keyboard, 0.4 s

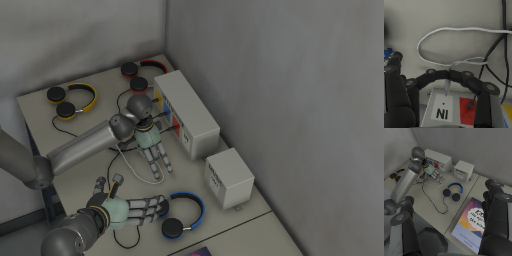R -76 1115 747, 36 54 76, 90 2 -44, 126, tips 0 -75 145, 23 74 147, 0 74 147, -23 74 147. L -40 1470 1140, 15 99 0, -50 8 86, 0, tips 0 11 129, 23 -85 142, 0 -6 131, -23 -88 140. Base. Camera 2374, 5 76 65, 100 -6 0

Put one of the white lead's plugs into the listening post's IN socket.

L> d13 f3 w7 e1 index 0 4 2 ring 0 4 2
